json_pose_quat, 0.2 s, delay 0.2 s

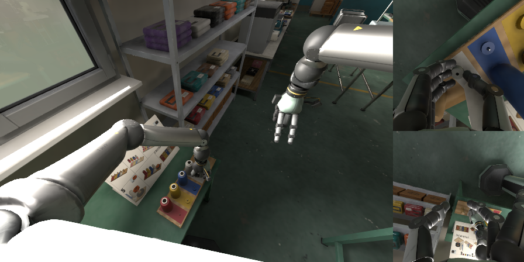R 607 -249 1221, 3 0 -100, -100 0 -3, 34, tips 0 -27 145, 23 103 129, 0 25 147, -23 102 130. L 497 48 860, 0 0 -100, -49 87 0, 19, tips 0 17 144, 23 -13 145, 0 -20 147, -23 -12 145. Base. Camera 134 12 1649, 65 11 -75, 16 -99 0
{"right": {"position": [0.607, -0.249, 1.221], "rotation": [0.009, -0.707, 0.707, -0.011], "gripper": 0.034, "thumb": [0.000, -0.027, 0.145], "index": [0.023, 0.103, 0.129], "middle": [0.000, 0.025, 0.147], "ring": [-0.023, 0.102, 0.130]}, "left": {"position": [0.497, 0.048, 0.860], "rotation": [0.000, -0.251, 0.968, 0.001], "gripper": 0.019, "thumb": [0.000, 0.017, 0.144], "index": [0.023, -0.013, 0.145], "middle": [0.000, -0.020, 0.147], "ring": [-0.023, -0.012, 0.145]}, "base": [0.000, 0.000, 0.000]}

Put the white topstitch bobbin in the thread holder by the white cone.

{"right": {"index": [0.023, 0.103, 0.128], "ring": [-0.023, 0.103, 0.129]}, "left": {"position": [0.497, 0.048, 0.853], "gripper": 0.005, "thumb": [0.000, 0.009, 0.141], "index": [0.023, -0.013, 0.144], "middle": [0.000, -0.008, 0.142]}}
